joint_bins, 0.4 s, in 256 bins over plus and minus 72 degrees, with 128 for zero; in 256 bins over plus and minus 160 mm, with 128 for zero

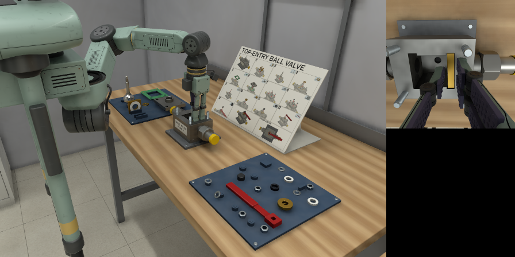R joints -66 110 73 125 65 92 -62, 588 -10 89, 1 1 -100, -1 -100 -1, 17. Torso joints 587. Base. Camera 73 -834 534, 46 76 -46, 85 -52 0

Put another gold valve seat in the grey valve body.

124 130 121 125 123 133 131 42 128 128 128 128
